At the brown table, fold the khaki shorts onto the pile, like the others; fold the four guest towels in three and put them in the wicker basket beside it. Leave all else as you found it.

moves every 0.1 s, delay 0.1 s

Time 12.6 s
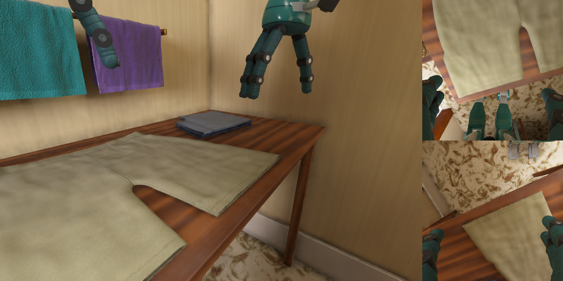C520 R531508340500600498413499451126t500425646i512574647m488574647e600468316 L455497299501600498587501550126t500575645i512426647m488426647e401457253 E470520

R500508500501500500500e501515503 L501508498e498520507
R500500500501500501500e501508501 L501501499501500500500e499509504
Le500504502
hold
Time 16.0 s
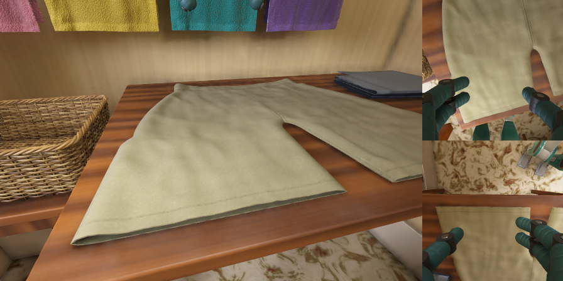C530 R583500299499600500404500472070t500452646i512539647m488539647e632461246 L503492326500600506599501485071t500549646i512461647m488461647e430449311 E508530

R484503503500483500500t500501500i500496500m500496500 L490507519503500500500t500502500i500501500m500501500
R483504503500483500500t500508499i500490499m500490499 L490508519503500500500t500495499i500507499m500507499
R483503502500483500500t500503499i500498499m500498499e493502513 L489507520503500499500i500501500m500501500
R483503501500482500500t500511498i500495499m500495499e494495510 L489509520t500494499i500504499m500504499
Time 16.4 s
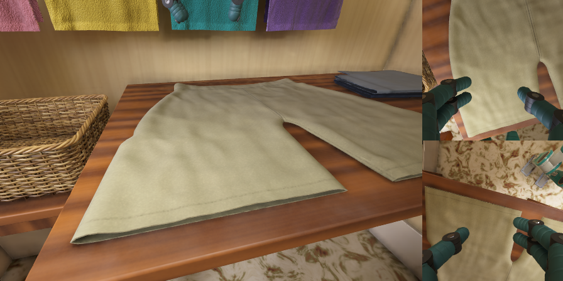C530 R575501300500600500416500446057t500460646i512534647m488534647e629461251 L498496336501599511599501485061t500542646i512465647m488465647e426451311 E508530

R482503502500481500500t500500501i500505500m500505500 L489509519503501500500i500497500m500497500
R482504502500482500500t500498501 L490509519503500500500t500499500
R482505501500482500500t500496501 L490510519503500500500
R482503502500482500500e492501513 L490508520503500499500i500499500m500499500
